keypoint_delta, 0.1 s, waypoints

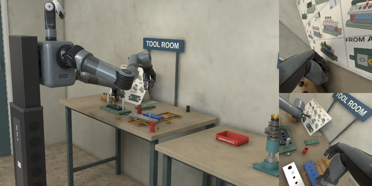R 59 376 2027, 1 100 0, 38 -1 93, 69, tips 17 4 124, 27 89 125, 6 89 125, -13 40 66. L -170 573 2525, -1 100 5, 17 5 -98, 9, tips 17 -34 124, 24 -58 125, 6 -59 125, -13 -40 67. Base. Camera 1393, 0 20 98, 100 -1 0

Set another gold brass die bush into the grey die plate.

R500501499502500506499499497t500500500i500500500m500500500r500500500 L501501500497500509500501492t500498499i500504499m500502499r500500500 B500500500
